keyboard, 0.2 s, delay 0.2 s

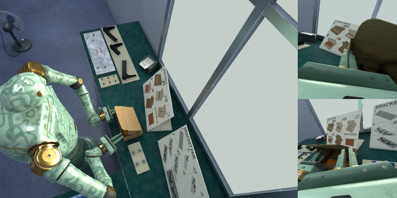R -72 1197 395, 74 18 65, 66 0 -75, 11. L -90 1264 622, 90 -15 41, 41 -4 -91, 2. Base. Camera 2177, 8 87 49, 100 -9 0

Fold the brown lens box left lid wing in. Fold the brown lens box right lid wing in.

R> d1 r20 w13 k4 q6 j4 x3 L> x2
